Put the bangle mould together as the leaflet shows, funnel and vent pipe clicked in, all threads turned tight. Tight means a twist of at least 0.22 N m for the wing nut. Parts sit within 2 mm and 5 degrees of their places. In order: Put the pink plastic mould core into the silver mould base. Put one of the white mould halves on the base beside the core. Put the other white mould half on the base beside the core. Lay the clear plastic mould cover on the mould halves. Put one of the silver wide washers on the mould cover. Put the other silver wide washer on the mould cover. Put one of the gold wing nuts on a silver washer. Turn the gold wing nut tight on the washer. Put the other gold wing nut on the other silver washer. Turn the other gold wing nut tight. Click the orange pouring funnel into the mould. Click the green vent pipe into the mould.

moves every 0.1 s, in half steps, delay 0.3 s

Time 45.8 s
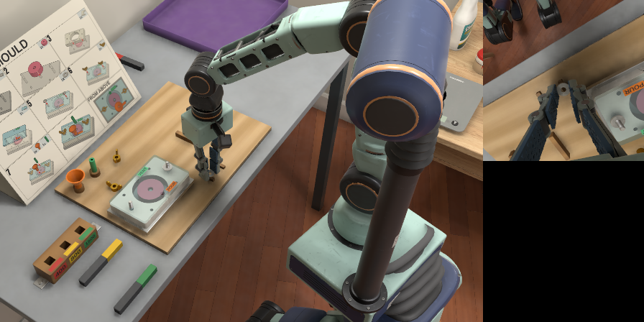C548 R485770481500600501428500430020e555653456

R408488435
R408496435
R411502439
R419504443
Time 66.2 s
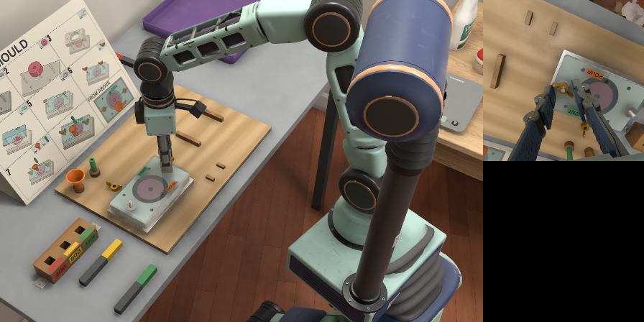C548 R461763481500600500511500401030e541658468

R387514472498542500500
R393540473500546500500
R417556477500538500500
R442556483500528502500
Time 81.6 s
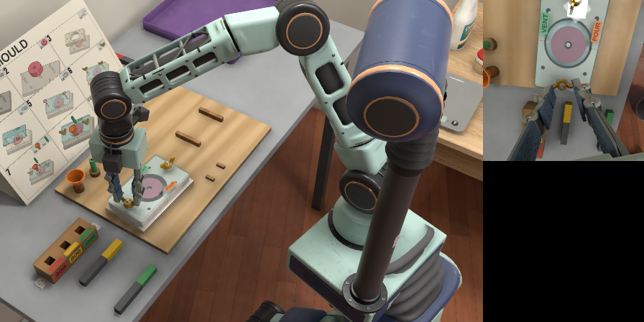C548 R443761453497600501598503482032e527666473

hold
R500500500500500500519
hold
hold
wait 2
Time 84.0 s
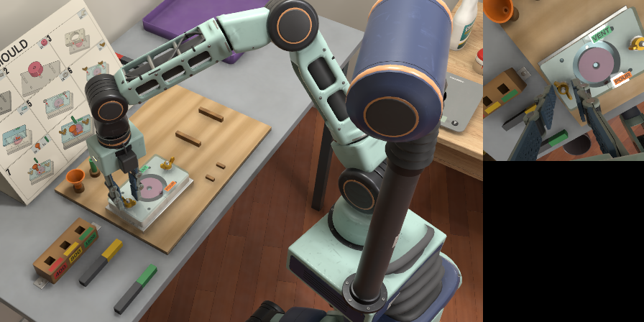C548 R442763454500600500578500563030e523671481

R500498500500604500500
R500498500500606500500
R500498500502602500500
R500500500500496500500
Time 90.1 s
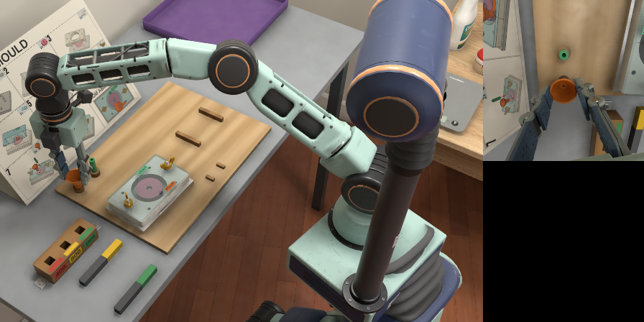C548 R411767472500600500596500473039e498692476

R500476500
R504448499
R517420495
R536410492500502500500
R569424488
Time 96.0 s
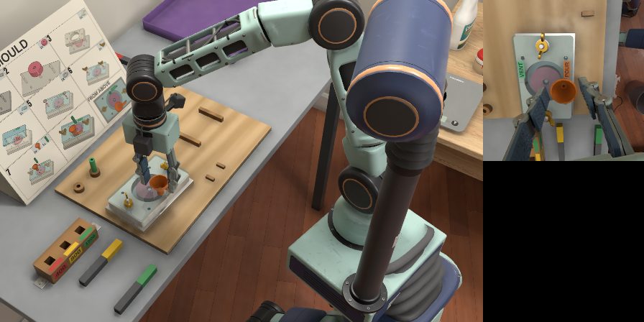C548 R459760463500600500594500467052e541658469

R417492542500492498488
R397512553500488498500
R395522554500484500489
R395526554500482502500
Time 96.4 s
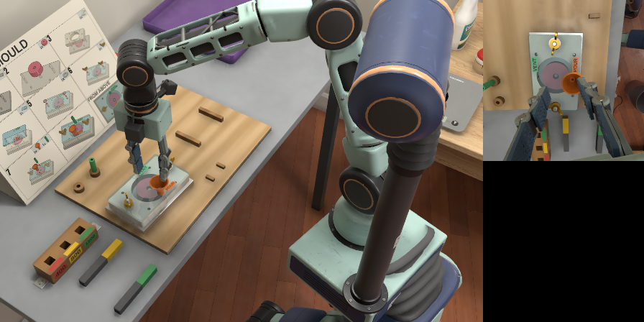C548 R452752466500600500595500469046e540659470

R397526553500484502492
R413522545502488502500
R433518535502492502500
R460510519502496502500
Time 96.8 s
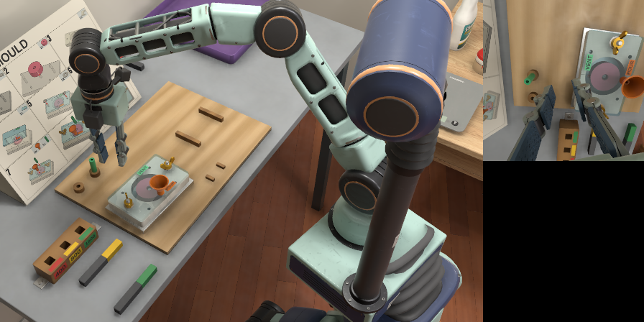C548 R430757478501600499598499481030e519673480

R482506509
hold
hold
hold
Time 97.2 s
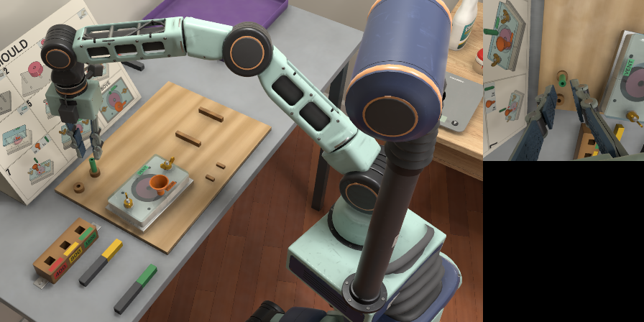C548 R417760484501600500599499486026e505687482

hold
R500522500
R502544500
R502550502
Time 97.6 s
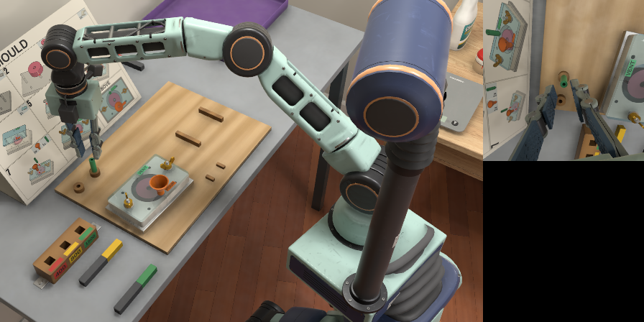C548 R417760484500600500599500486026e505687482

R500538502
R500522500
hold
hold
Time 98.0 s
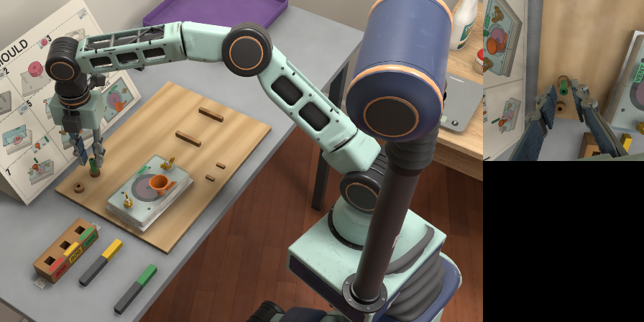C548 R418768484500600500599500486026e505688483

R498498498500500500474
hold
R500500500
hold
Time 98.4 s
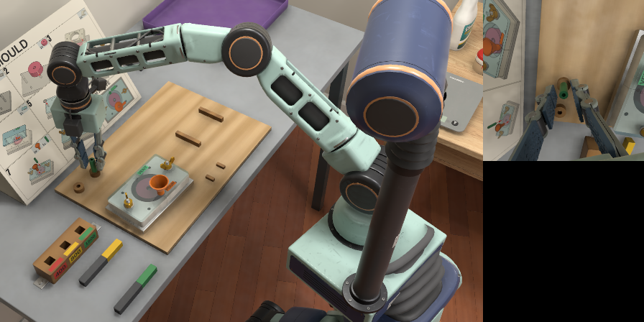C548 R418770484500600500599500486026e505688484

hold
hold
hold
hold
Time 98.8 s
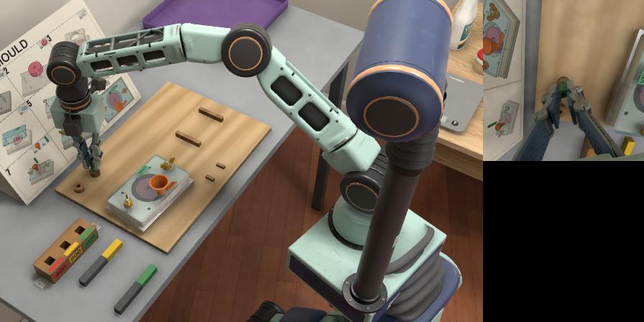C548 R418770484500600500599500486011e505688484

R500478500
R507456497
R535442486500502500500
R564446473500504500500
R586464463500506500500
R593488460500506498500
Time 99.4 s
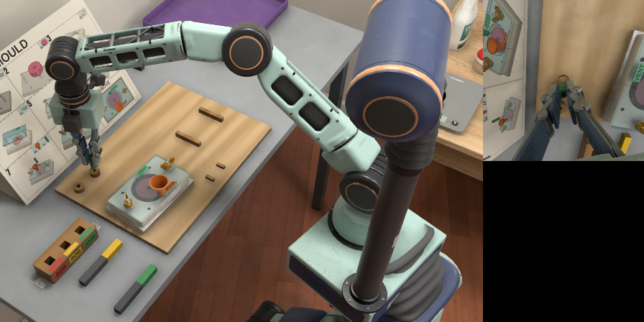C548 R419764483500600500599500485011e509684483

R577502465498504498500
R555504475498504498500
R535504486
R520504491
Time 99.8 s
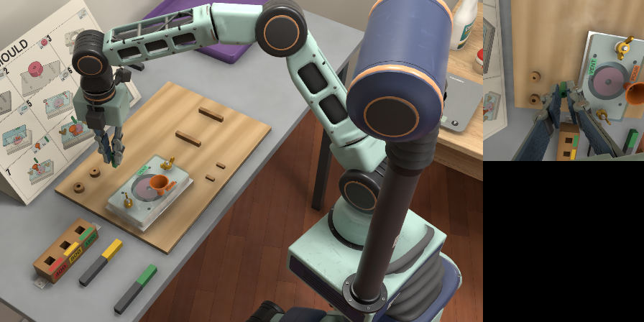C548 R437757476499600501598501482011e525669479

R509504496
R505504497
Re501502506
hold
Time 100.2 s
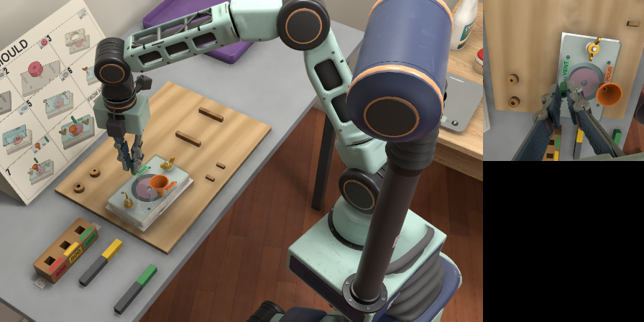C548 R444758473500600500598500480011e529666477

hold
hold
R500502502
R502504502
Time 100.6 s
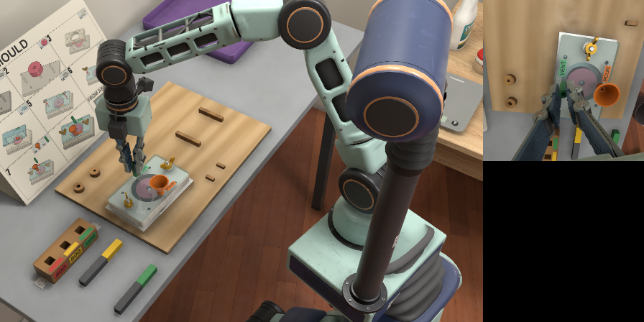C548 R444759472500600500598500480011e529666478

R502506500
R500508500
R500510500
R500508500
R500510500
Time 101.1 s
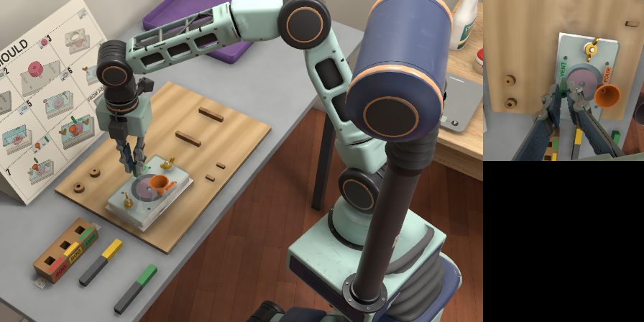C548 R444759473500600500598500480011e529666478

R500512500
hold
hold
hold
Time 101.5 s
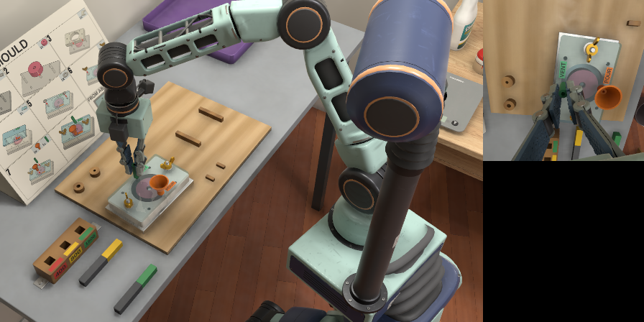C548 R444761473500600500598500480011e529666478

R500512500
R500516500
R502518500
R502518500
R502520500
R500520500
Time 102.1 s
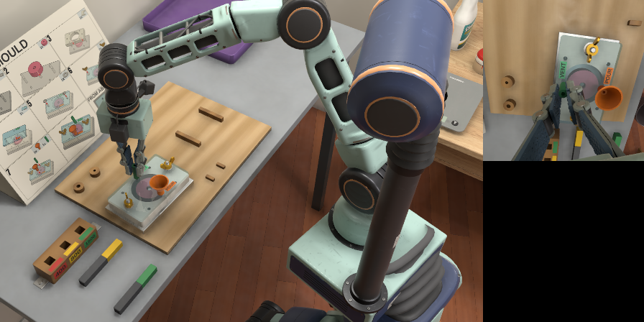C548 R444761472500600500598500480011e529666478

hold
hold
R500510500
R500506500
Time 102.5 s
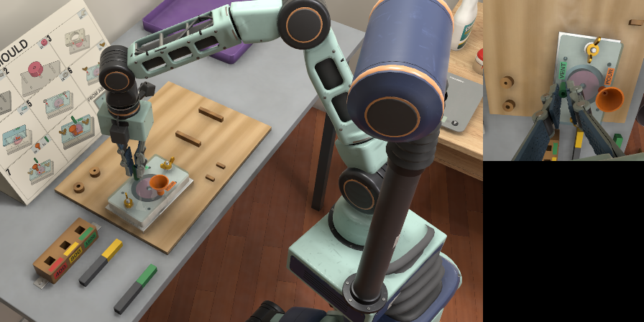C548 R445762472500600500598500480011e529667478

R500502500
R500496500
hold
hold
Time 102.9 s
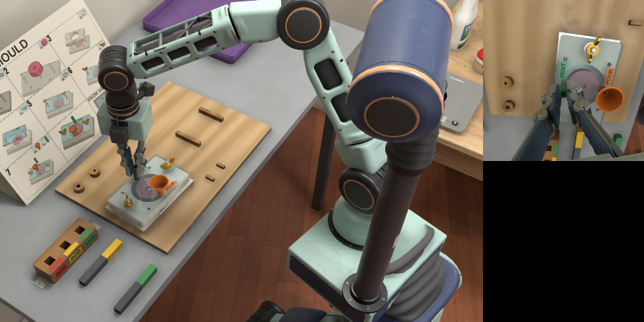C548 R444762472500600500598500480011e529667478

R500500500
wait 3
R500500500500500500513
hold
hold
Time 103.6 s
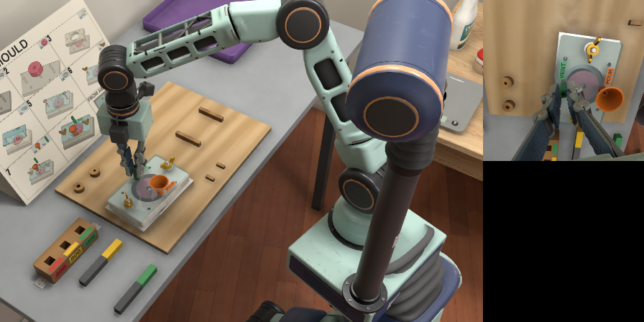C548 R444762472500600500598500480011e529667479

hold
hold
hold
R500472500
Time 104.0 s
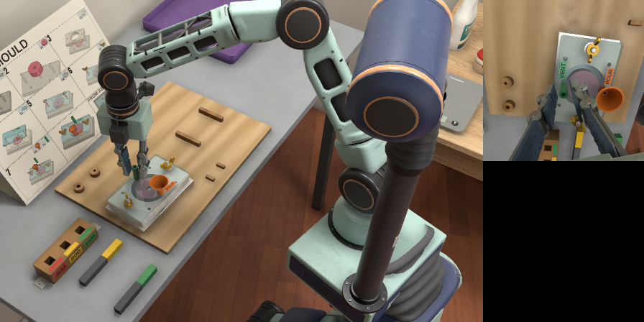C548 R444762473500600500598500480024e529667479

R500444500500500500526
R502432500
R502434500500500500540
R509434497500500500538
R515436497500500500540
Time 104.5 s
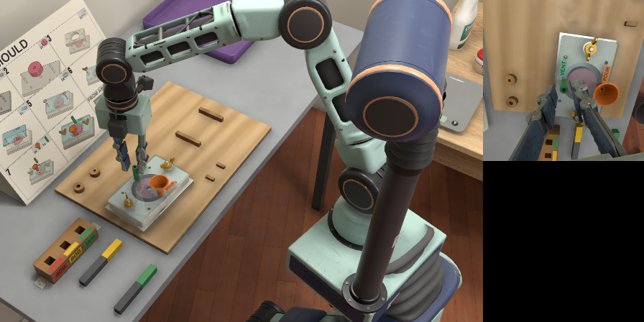C548 R444754472500600500598500480031e531665477

R523442496500500500534
R527450495500500498522
R521468496
R511486498
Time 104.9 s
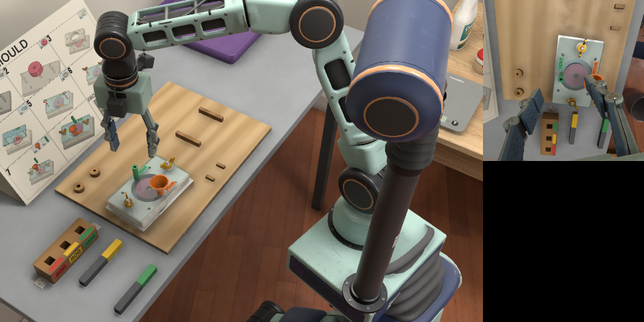C548 R446741472499600500598501480078e534662474

hold
hold
hold
hold
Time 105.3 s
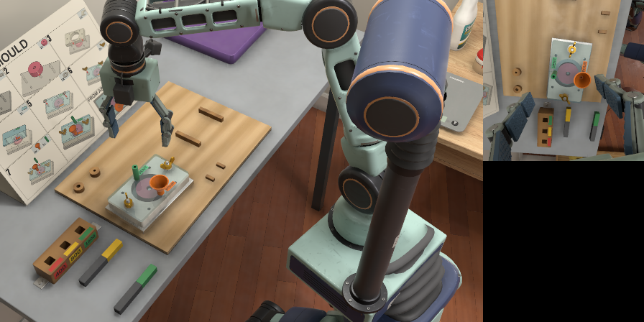C548 R451734471500600500598500480100e539660472

hold
hold
hold
hold
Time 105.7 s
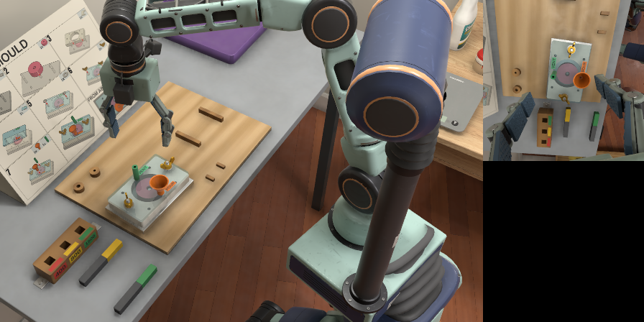C548 R451734471500600500598500480100e539660472

hold
hold
hold
hold
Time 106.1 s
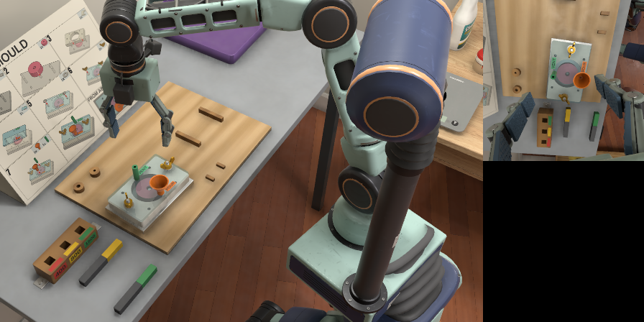C548 R451734471500600500598500480100e539660472

done
